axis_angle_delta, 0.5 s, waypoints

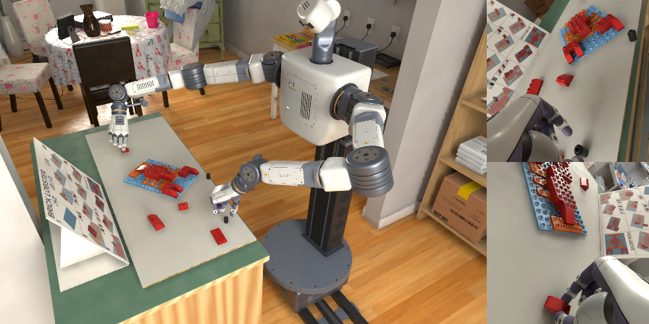R 648 -495 32, 18 -6 -98, 30 95 0, 3, tips 15 33 124, 16 58 125, 6 44 72, -10 41 63, -21 39 58. L 508 99 54, 0 0 -100, -64 77 0, 16, tips 15 -25 125, 16 -69 125, 6 -43 74, -10 -40 66, -21 -39 60. Base. Camera 946 871 888, -45 -68 -58, -83 56 -1

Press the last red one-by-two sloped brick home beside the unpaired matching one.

right position: 0.0 0.0 3.0; gripper: 0.0; thumb: 0.2 1.8 -0.6; index: 0.3 -1.7 -0.7; middle: 0.0 0.0 -0.6; ring: 0.0 0.0 -0.5; little: 0.0 0.0 -0.4
left position: 0.0 0.0 0.0; gripper: 1.6; thumb: 0.0 0.0 0.0; index: 0.0 0.0 0.0; middle: 0.0 0.0 0.0; ring: 0.0 0.0 0.0; little: 0.0 0.0 0.0
base: 0.0 0.0 0.0
